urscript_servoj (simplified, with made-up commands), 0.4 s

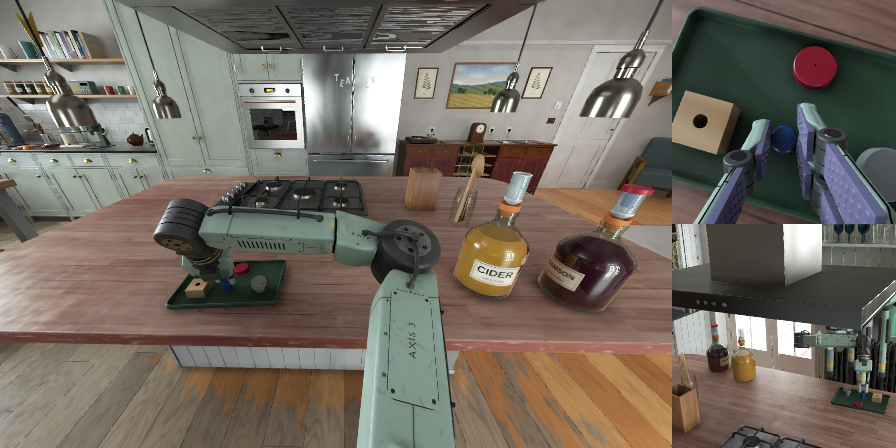R joints -1 108 -77 110 81 -87 -107, 553 458 55, 40 32 -86, 63 -77 0, 20. Torso joints 603. Base. Head 21 28. Camera 241 33 441, 82 32 -47, 36 -93 0
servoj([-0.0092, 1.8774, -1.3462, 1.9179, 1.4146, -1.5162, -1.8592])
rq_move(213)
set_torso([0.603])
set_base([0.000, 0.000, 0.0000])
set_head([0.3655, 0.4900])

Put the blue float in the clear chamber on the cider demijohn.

servoj([-0.0117, 1.8962, -1.3189, 1.8955, 1.4413, -1.5346, -1.8776])
rq_move(227)
set_head([0.3633, 0.4898])
